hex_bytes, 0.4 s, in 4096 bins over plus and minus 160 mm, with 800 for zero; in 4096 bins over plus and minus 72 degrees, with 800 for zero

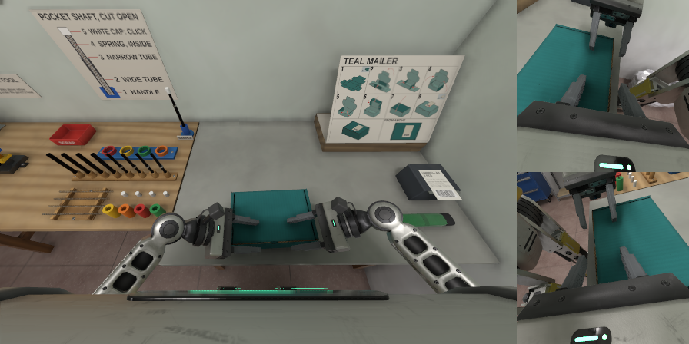R 96 472 129, -87 49 -4, -6 -1 100, 60. L -11 473 124, 87 49 5, 5 1 -100, 60. Base. Head 0 55. Camera 1325, 0 82 57, 100 0 0

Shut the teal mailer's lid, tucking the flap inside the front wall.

8DB7FB7058008008007448D97FC7068017FA7FA743800800800800800
